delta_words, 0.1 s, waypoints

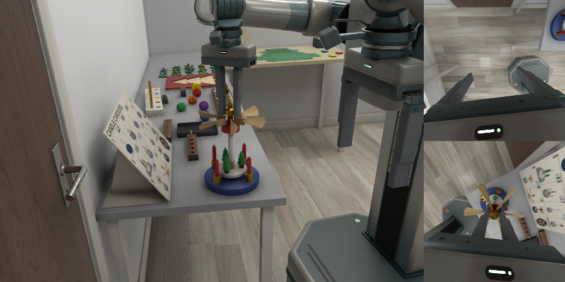R 33 322 881, 0 100 -1, -88 1 48, 31. L 242 281 518, 0 100 0, -22 0 97, 128. Base. Camera 541, -2 42 91, 100 4 0

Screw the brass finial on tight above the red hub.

R down 1 ccw 4 L right 0 tipaway 0 B501500500
